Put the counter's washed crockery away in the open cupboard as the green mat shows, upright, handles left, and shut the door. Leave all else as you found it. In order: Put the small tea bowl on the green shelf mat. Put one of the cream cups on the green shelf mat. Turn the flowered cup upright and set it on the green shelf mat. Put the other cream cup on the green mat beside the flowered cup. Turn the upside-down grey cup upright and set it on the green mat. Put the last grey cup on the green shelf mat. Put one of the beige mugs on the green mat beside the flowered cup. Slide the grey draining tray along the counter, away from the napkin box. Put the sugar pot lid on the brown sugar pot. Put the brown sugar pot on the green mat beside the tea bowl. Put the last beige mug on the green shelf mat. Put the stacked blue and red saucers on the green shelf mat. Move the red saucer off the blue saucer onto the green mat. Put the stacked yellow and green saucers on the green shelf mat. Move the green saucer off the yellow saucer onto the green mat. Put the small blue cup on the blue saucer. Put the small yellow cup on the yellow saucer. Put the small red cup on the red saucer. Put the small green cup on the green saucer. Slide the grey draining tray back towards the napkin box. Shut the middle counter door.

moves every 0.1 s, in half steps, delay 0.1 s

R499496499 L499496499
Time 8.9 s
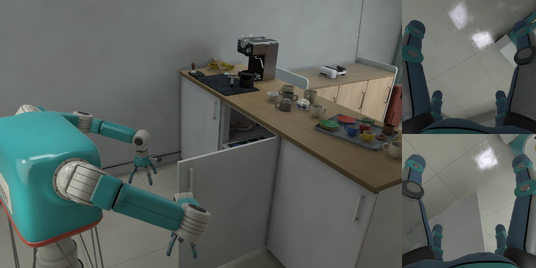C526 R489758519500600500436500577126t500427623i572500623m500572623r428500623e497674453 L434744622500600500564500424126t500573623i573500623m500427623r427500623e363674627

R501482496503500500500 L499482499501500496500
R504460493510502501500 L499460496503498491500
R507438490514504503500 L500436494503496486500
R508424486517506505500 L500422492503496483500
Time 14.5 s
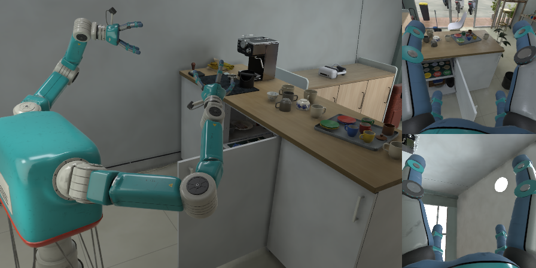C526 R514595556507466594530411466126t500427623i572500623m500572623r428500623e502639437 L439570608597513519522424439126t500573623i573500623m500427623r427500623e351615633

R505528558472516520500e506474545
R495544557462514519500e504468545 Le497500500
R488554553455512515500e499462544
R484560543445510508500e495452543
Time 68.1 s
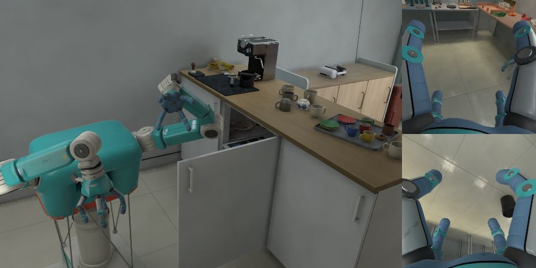C526 R435668447517598486596486525090t500448623i552500623m500552623r448500623e359646465 L482615511513514402438424481126t500573623i573500623m500427623r427500623e515659596

B567447484
B564447485
B560446488
B557446490
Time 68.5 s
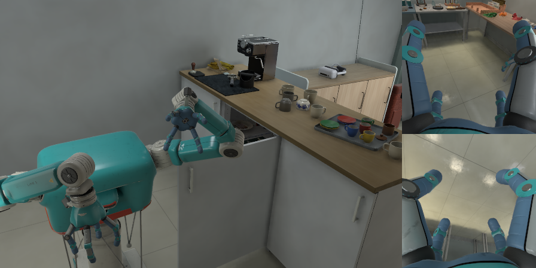C526 R436668417516598485598486513090t500448623i552500623m500552623r448500623e364646443 L491615475502514401436424488126t500573623i573500623m500427623r427500623e534659554

B551445492
B546445495
R499494504 B541444499
B535444502
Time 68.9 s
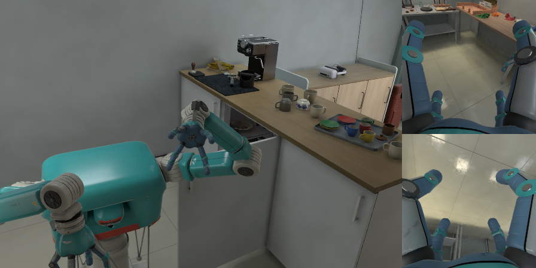C526 R436668394514598483599486505090t500448623i552500623m500552623r448500623e365646425 L495615447493514401435424494126t500573623i573500623m500427623r427500623e545659520

B529443505
B524443510
R500496503 B518443513
L500498503 B512442516
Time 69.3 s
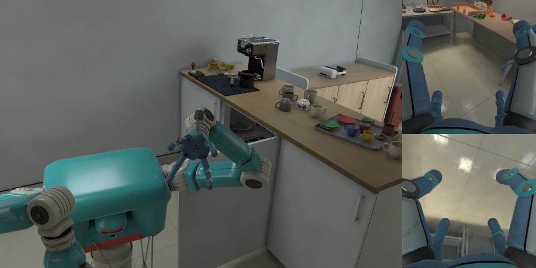C526 R434668382513598483599486500090t500448623i552500623m500552623r448500623e365646415 L496615432488514402435424497126t500573623i573500623m500427623r427500623e550659501

B507442521
B506442527
L507494510 B505444512
B508446499
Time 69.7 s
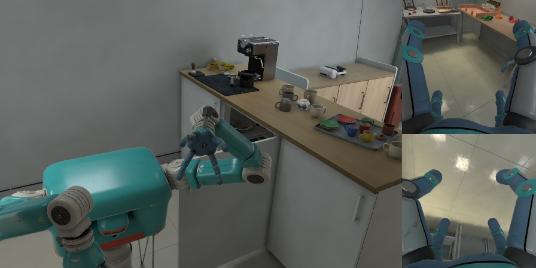C526 R442667383514598483599487505090t500448623i552500623m500552623r448500623e371646411 L501615436493514401435424494126t500573623i573500623m500427623r427500623e552659505

B513445521
R509498506 B516445548
B517445561
R499494504 B518447567
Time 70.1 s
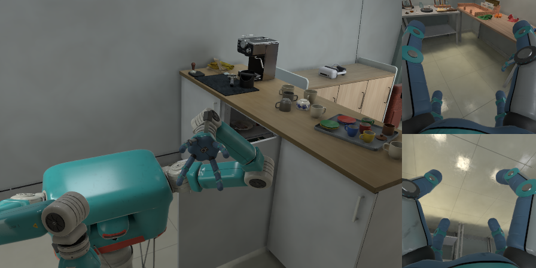C526 R445668379514598483599486507090t500448623i552500623m500552623r448500623e373646408 L504615433495514401435424493126t500573623i573500623m500427623r427500623e553659502

L501498501 B520449572
L504500501 B521451578
R501498499 B522454583
B524456588
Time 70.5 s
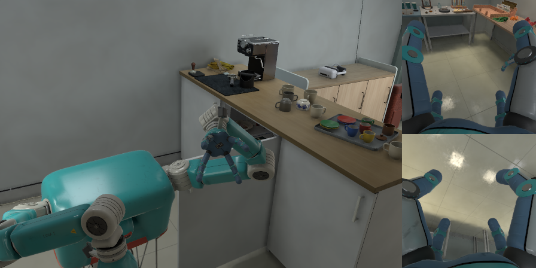C526 R467667378517598486597486520090t500448623i552500623m500552623r448500623e390646397 L517615439508514401437424484126t500573623i573500623m500427623r427500623e556659514

B524459592
B525462598
R500498503 L500498503 B525466600
B525470602
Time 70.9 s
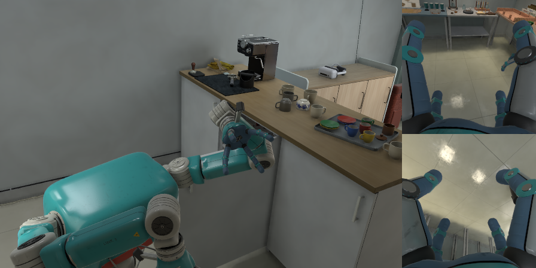C526 R498667381519598489591486539090t500448623i552500623m500552623r448500623e418646386 L535615452527514405441424472126t500573623i573500623m500427623r427500623e559659532

R501498501 B525474605
L501496501 B526478607
L501498501500498500500 B527482608
B529486610
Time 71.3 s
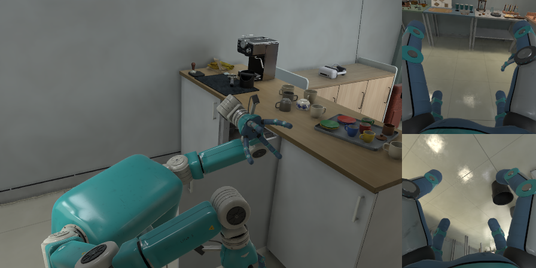C526 R533667393521598494580486559090t500448623i552500623m500552623r448500623e453646379 L552615470549514414449424459126t500573623i573500623m500427623r427500623e557660554

R501498501500498500500 L501498501 B529490612
B530494612
B531498612
B532502609
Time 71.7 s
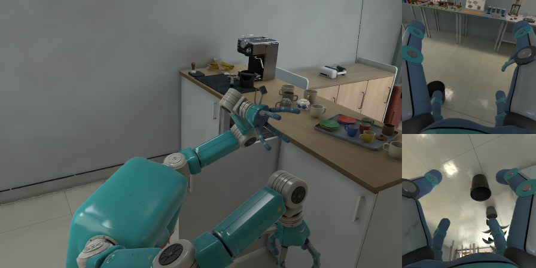C526 R567667416522598500562486578090t500448623i552500623m500552623r448500623e493646382 L566615495570514430462424447126t500573623i573500623m500427623r427500623e550659576

B533507601
B533510588
B533514571
L499498499 B533517553
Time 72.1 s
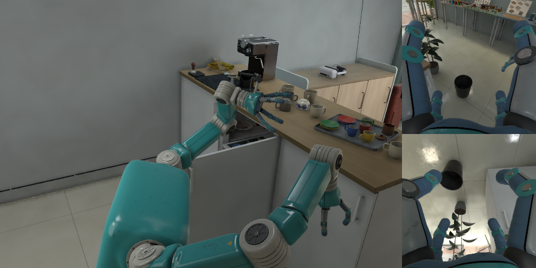C526 R598668456521598507533487594090t500448623i552500623m500552623r448500623e539646400 L571615531589514456481424438126t500573623i573500623m500427623r427500623e529659603

R500498494 L501498496500502500500 B532520550
R500500500500502500500 B529521549
L499496501 B526524544
B523527539
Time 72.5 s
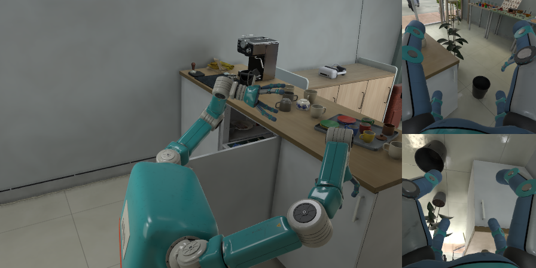C526 R616667487519598511513486598090t500448623i552500623m500552623r448500623e571646421 L574615555596514475494424435126t500573623i573500623m500427623r427500623e516660616

L500498500 B521529536
B519531532
B518533527
B515535522
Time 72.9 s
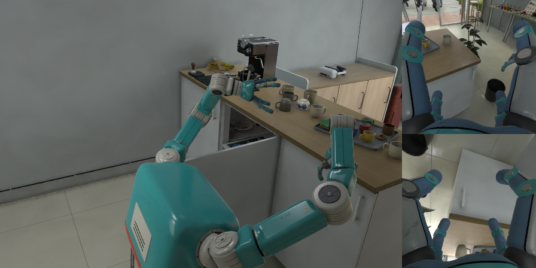C526 R625667514517598514496486599090t500448623i552500623m500552623r448500623e593646442 L572615574599514492505424435126t500573623i573500623m500427623r427500623e504660625

B512536517
B510538511
L497496497 B508540505
B506541499
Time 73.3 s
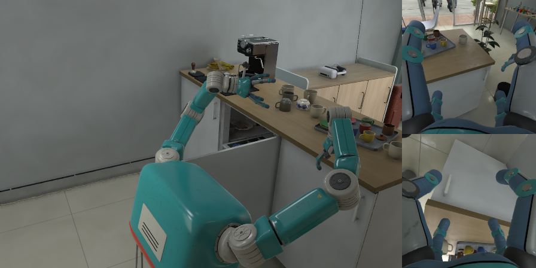C526 R628668533515598516485486598090t500448623i552500623m500552623r448500623e605646458 L569615586599514503513424436126t500573623i573500623m500427623r427500623e494660629

R496496496 B505542494
B503543490
hold
R500496497
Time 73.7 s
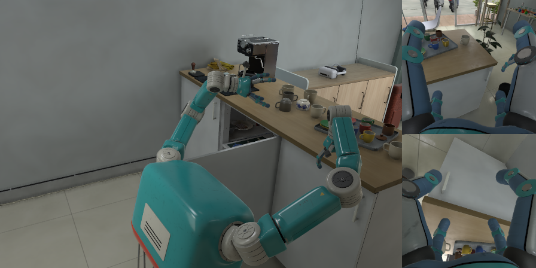C526 R629668532515598516486486598090t500448623i552500623m500552623r448500623e608646461 L571615586599514502512424436126t500573623i573500623m500427623r427500623e495660630

hold
hold
hold
hold
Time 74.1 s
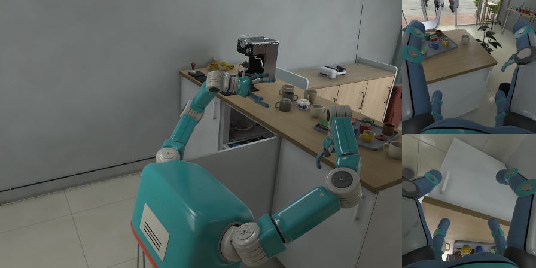C526 R628668534515598516484486598090t500448623i552500623m500552623r448500623e607646461 L569615587599514504513424436126t500573623i573500623m500427623r427500623e494660630

hold
hold
B500500500
B502500502
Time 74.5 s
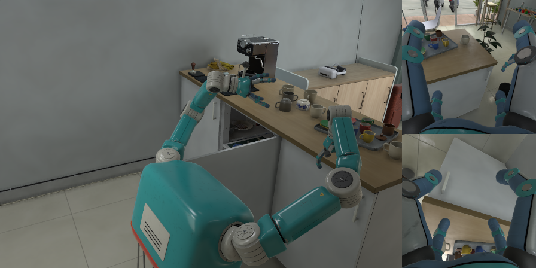C526 R629668533515598516485486598090t500448623i552500623m500552623r448500623e607646461 L570615587599514504513424436126t500573623i573500623m500427623r427500623e494660630

B510500501
B520500497
B528500494
B536500494
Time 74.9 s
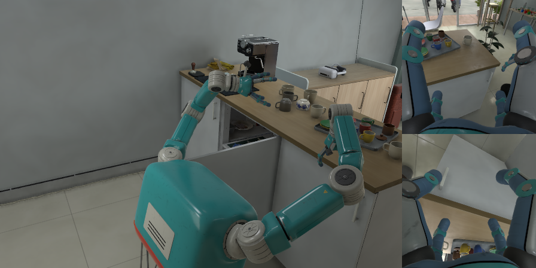C526 R633668539515598516483486598090t500448623i552500623m500552623r448500623e611646465 L573615591599514505514424437126t500573623i573500623m500427623r427500623e495660632

B544500493
B550500494
B556499494
B561499494
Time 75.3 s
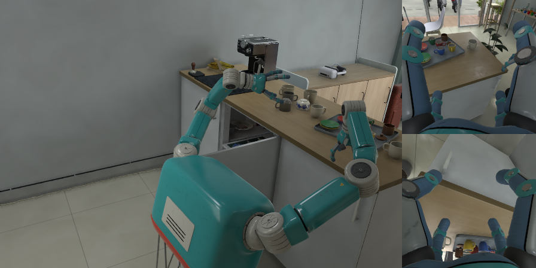C526 R649668550515598516483486598090t500448623i552500623m500552623r448500623e626646474 L589615602599514506514424437126t500573623i573500623m500427623r427500623e510660641

B565499494
B568498495
B570498495
B571498497
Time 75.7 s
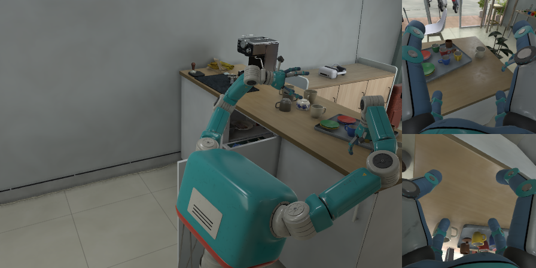C526 R673668565515598516483486598090t500448623i552500623m500552623r448500623e650646489 L613615617599514506514424437126t500573623i573500623m500427623r427500623e533660656

B569498498
B568498499
B565498500
B560498502
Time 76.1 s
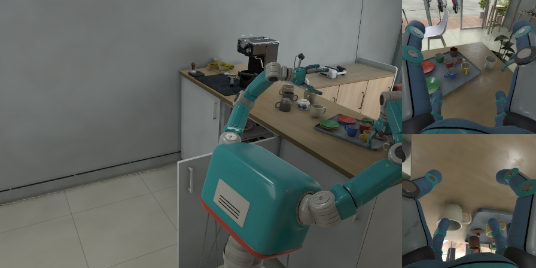C526 R698668580515598516483486598090t500448623i552500623m500552623r448500623e675646505 L639615632599514505514424437126t500573623i573500623m500427623r427500623e560660672

B555498503
B549498504
B542498505
B534498505
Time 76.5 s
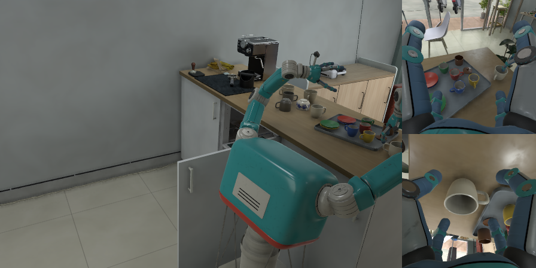C526 R718668591515598516484486598090t500448623i552500623m500552623r448500623e695646517 L658615644599514505514424437126t500573623i573500623m500427623r427500623e580660685

B525498506
B516498506
hold
hold
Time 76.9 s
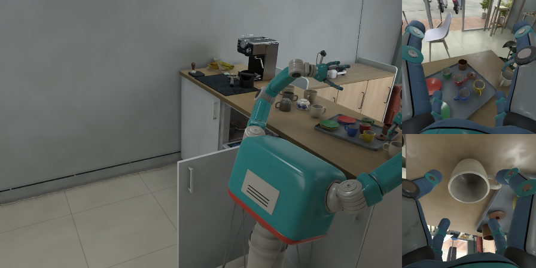C526 R726668597515598516483486598090t500448623i552500623m500552623r448500623e705646523 L666615649599514505514424437126t500573623i573500623m500427623r427500623e590660691

hold
hold
hold
hold
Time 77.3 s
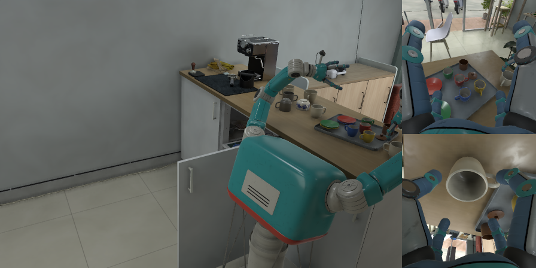C526 R725668598515598516482486597090t500448623i552500623m500552623r448500623e705646524 L665615650599514506514424437126t500573623i573500623m500427623r427500623e589660691

hold
R501510501497502503500 B500500500
R507522504494504506500
R509532506492506509500
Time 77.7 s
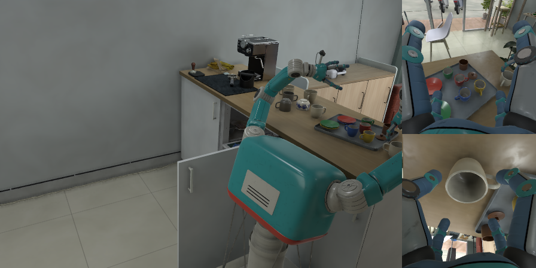C526 R726670598513598514484488598090t500448623i552500623m500552623r448500623e706648526 L665615650599514506514424437126t500573623i573500623m500427623r427500623e589660691

R504536504490504510500
R503540503490502510500
R503542500490502510500
R500536500489502509500
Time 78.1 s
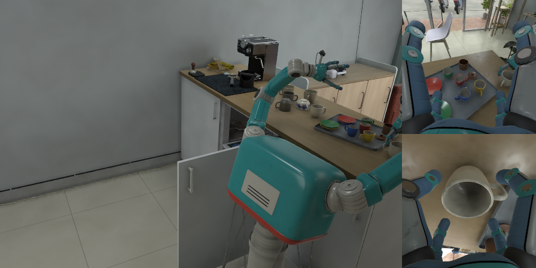C526 R727678599507599508487493599090t500448623i552500623m500552623r448500623e706651529 L665615650599514506514424437126t500573623i573500623m500427623r427500623e589660691

R500532500489500509500
R499526501493500507500
R499520499496500504500
R499508499497500503500
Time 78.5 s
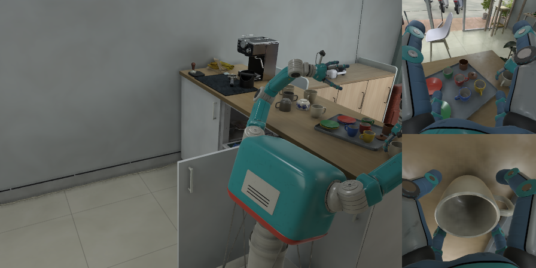C526 R727685599501600501488499599090t500448623i552500623m500552623r448500623e707655532 L665615650599514506514424437126t500573623i573500623m500427623r427500623e589660691

R499500499
hold
hold
Rt500506500i495500500m500496500r505500500
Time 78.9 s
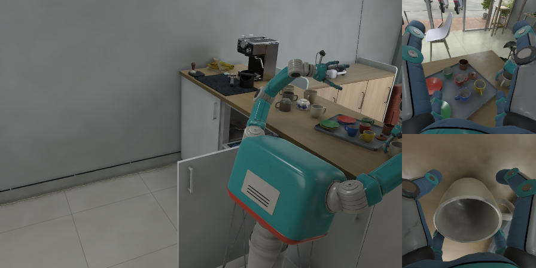C526 R727686599500600500488500599090t500448623i552500623m500552623r448500623e707656533 L665615650599514506514424437126t500573623i573500623m500427623r427500623e589660691

Rm500495500
Ri494500500m500495500r505500500
Rt500503500i495500500m500495500r505500500
Ri495500500m500495500r505500500
